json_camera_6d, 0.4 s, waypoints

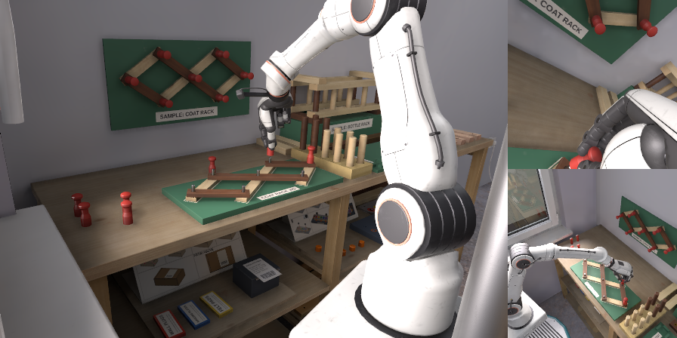R 55 -87 1249, 9 90 43, -13 -42 90, 3, tips 22 52 176, 34 76 178, 9 77 179, -14 61 80, -31 59 72. Base. Camera 444, 3 -94 -34
{"arm": {"position": [0.055, -0.087, 1.249], "rotation": [-0.986, 0.143, -0.080, -0.134, -0.418, 0.899], "gripper": 0.003, "thumb": [0.022, 0.052, 0.176], "index": [0.034, 0.076, 0.178], "middle": [0.009, 0.077, 0.179], "ring": [-0.014, 0.061, 0.080], "little": [-0.031, 0.059, 0.072]}, "base": [0.000, 0.000, 0.000]}

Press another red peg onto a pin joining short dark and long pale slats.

{"arm": {"position": [0.055, -0.075, 1.252], "rotation": [-0.986, 0.148, -0.077, -0.134, -0.427, 0.894], "gripper": 0.000, "thumb": [0.023, 0.065, 0.172], "index": [0.032, 0.070, 0.176], "middle": [0.008, 0.067, 0.173], "ring": [-0.014, 0.062, 0.079], "little": [-0.030, 0.059, 0.073]}, "base": [0.000, 0.000, 0.000]}
